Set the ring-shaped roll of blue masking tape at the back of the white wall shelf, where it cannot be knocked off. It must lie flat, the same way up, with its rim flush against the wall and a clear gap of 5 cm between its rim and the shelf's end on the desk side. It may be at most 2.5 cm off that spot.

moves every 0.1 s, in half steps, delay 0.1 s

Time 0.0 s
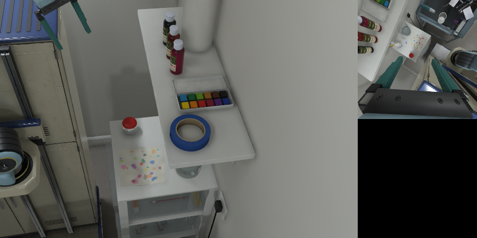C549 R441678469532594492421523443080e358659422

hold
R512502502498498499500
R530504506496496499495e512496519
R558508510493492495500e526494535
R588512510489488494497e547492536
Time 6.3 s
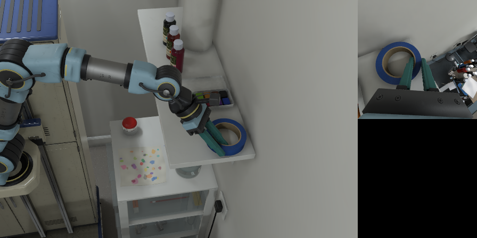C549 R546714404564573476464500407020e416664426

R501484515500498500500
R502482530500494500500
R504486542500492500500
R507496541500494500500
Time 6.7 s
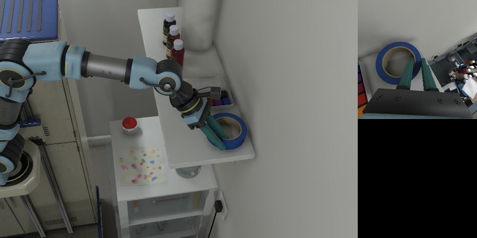C549 R547711410564573478467500405020e416664427

R509508533500496500500
R511512521501496498500
R510510512
R506508506500498500500
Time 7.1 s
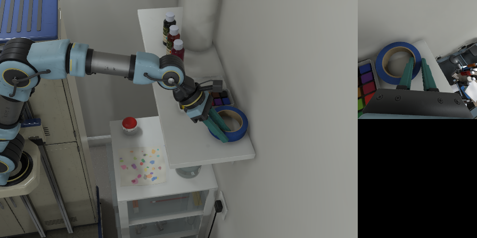C549 R550714415565573479470500405020e418664428

R503504503
hold
R504500501
hold
hold
R500498500500500500500
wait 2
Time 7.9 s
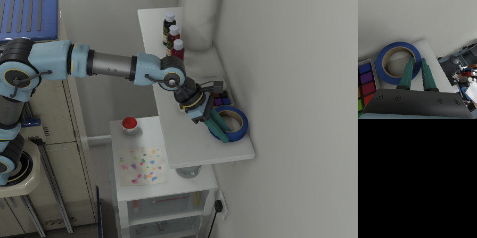C549 R550714415565573480471500404020e418665428

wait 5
R498498499500500500522
hold
hold
hold
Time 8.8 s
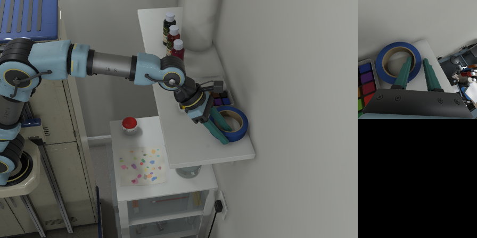C549 R550714415565573480471500404041e418664428

hold
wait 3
R496482501500502500500
R490462505
R469444508501500503500
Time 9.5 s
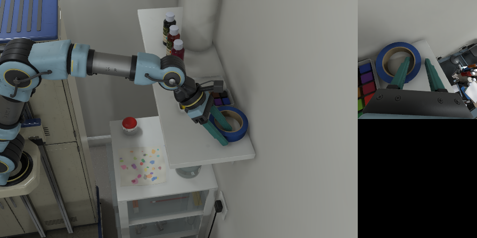C549 R549712415565573479470500405042e417664428

R448432509503500503500
R431432509501502503500
R426442511501502503500
R436460511501500503500
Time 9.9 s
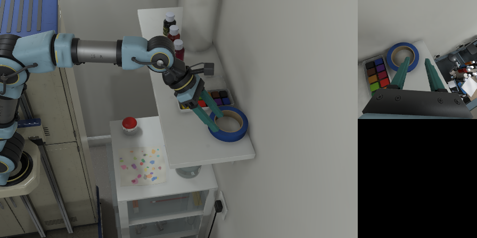C549 R538698418564575480470500405042e406660429

R453476506501500503500
R476488502
hold
hold
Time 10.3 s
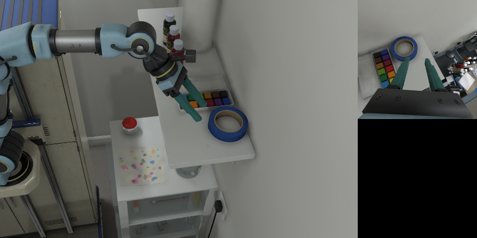C549 R530693419563575480469501405042e400659429

hold
hold
hold
hold
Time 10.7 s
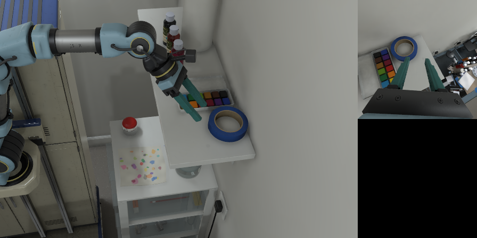C549 R530693419563576480469501405042e400659429

hold
hold
hold
hold
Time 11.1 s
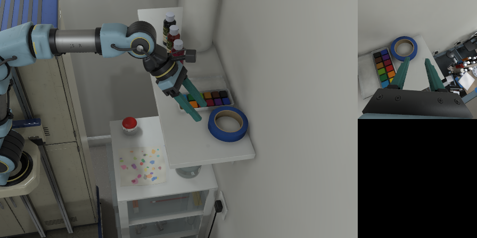C549 R530693419563575480469501405042e400659429

done
